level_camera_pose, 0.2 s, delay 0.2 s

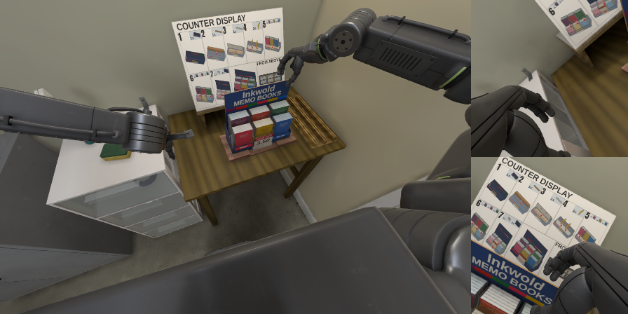R 160 307 508, -29 96 2, -30 -11 95, 40, tips 12 13 104, 20 66 105, 6 66 105, -8 33 55, -18 33 50. L -201 412 297, 0 100 0, 43 0 -91, 48, tips 13 -9 105, 20 -69 106, 6 -69 106, -8 -34 55, -18 -33 50. Base. Head -15 57. Camera 591, 0 84 54, 100 0 0
R540577377471596502470489595040t500500500i500500500m500500500r500500500l500500500 L450603324500600500543500409048t500500500i500500500m500500500r500500500l500500500 B500500500 E500500

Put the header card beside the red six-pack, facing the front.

done
